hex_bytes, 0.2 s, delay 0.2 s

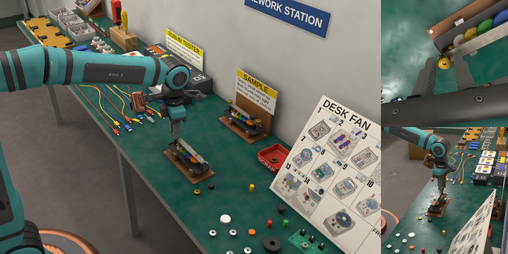R -53 755 984, 0 100 0, 31 0 -95, 27. Camera 1639, 0 60 80, 100 0 0

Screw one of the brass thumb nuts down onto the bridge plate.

8007FF8057FF7FE836FF0
